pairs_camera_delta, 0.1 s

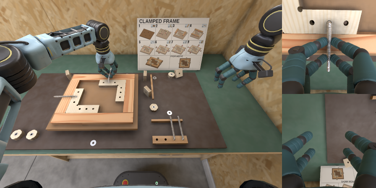R 342 -48 457, 0 61 79, -100 0 0, 57, tips 19 -36 131, 19 36 131, -19 36 131, -19 -36 131. L -169 -111 630, 0 62 79, -100 1 -1, 2, tips 19 9 130, 19 -9 131, -19 -10 130, -19 9 130. Base. Head 0 52. Camera 528, 0 -61 -79

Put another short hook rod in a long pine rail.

R: position x=+0 y=+0 z=+0 grip=+1 thumb thumb_x=+0 thumb_y=+0 thumb_z=+0 index index_x=+0 index_y=+0 index_z=+0 middle middle_x=+0 middle_y=+0 middle_z=+0 | L: position x=+0 y=+4 z=+4 grip=-2 thumb thumb_x=+0 thumb_y=-6 thumb_z=-3 index index_x=+0 index_y=+12 index_z=-5 middle middle_x=+0 middle_y=+11 middle_z=-5 ring ring_x=+0 ring_y=-11 ring_z=-5 | base forward=+0 left=+0 turn_left=+0.0 | head pan=+0.1 tilt=+0.0
